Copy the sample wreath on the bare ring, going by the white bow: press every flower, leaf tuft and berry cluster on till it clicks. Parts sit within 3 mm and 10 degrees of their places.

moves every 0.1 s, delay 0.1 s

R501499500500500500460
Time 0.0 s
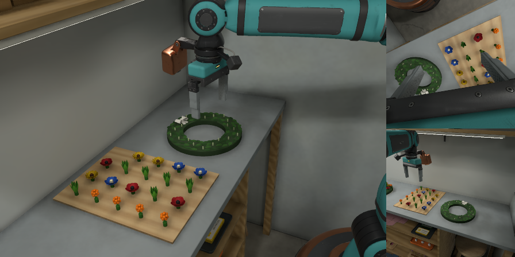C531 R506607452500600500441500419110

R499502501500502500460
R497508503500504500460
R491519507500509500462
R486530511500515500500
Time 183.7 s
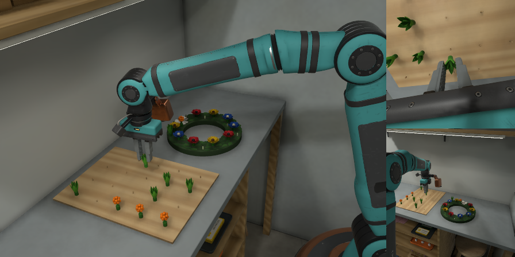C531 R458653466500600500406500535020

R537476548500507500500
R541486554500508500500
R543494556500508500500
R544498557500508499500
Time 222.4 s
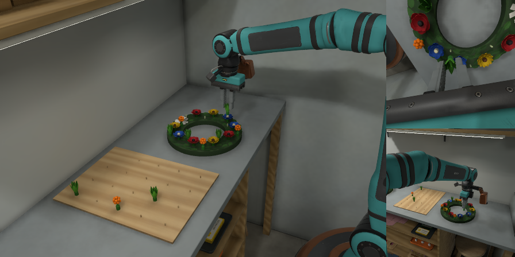C531 R524650536500600500416500554020

hold
hold
R500505499
R500512499
R500519499
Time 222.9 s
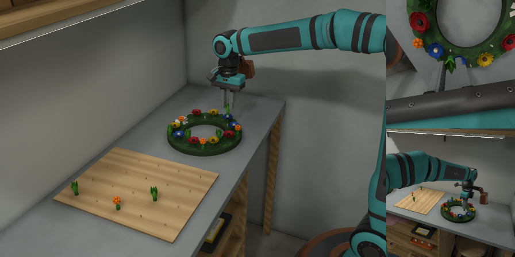C531 R524651536500600500416500554020

R500523499
R500521499
R500517499
R500516499
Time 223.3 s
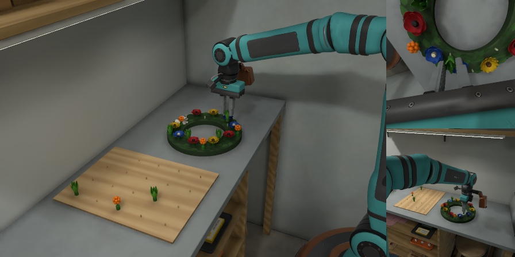C531 R524657536500600500416500554020

R501516499
R501516499
R501515499
R500511499
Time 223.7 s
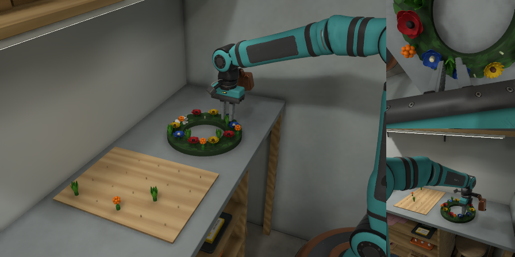C531 R524662536500600500416500554020

R500508499
R500504499
R500500499
R501499499
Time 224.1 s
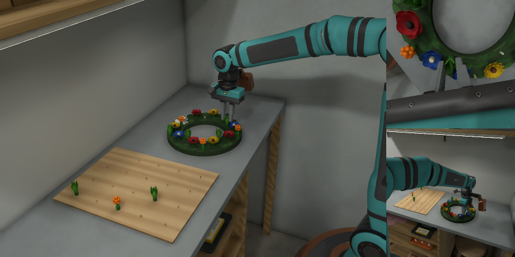C531 R524662536500600500416500554020

hold
hold
hold
R501499499500500500512
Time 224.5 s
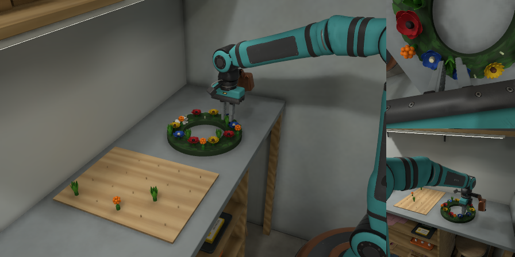C531 R524662536500600500416500554020

hold
hold
hold
R500494500
R500488500
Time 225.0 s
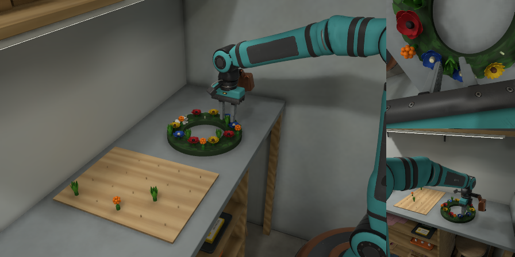C531 R524662536500600500416500554032

R496480494
R489473483
R479472469500499500500
R470477455500498500500
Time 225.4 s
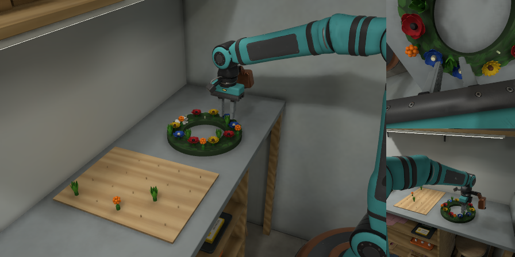C531 R523657534500600500416500554032

R463486445500496500500
R460493439500496500500
R458497437499495500506
R458498437499496500500
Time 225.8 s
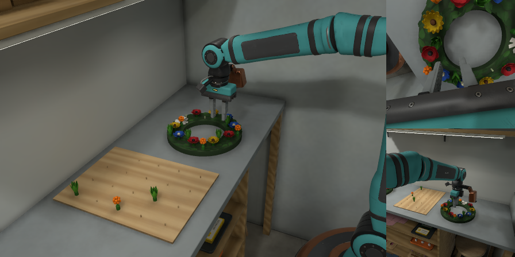C531 R514652520500600501414500551032

R458499437499495500500
R458499437499495501500
R458499437499495501500
R458499437499495501500
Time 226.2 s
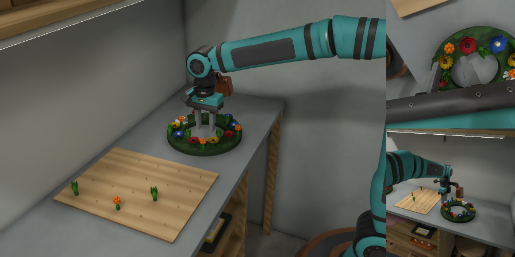C531 R502652500501600500412500547038

R457499437500496501500
R457499436500496501500
R457500436499496501500
R458501437499495500500
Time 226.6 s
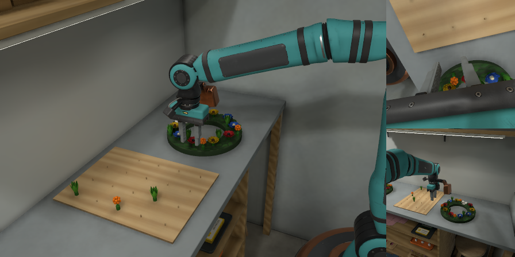C531 R490652480500600501410500543038

R458503437499495500500
R458504437499495500500
R459508439499495501500
R461512443499496501500
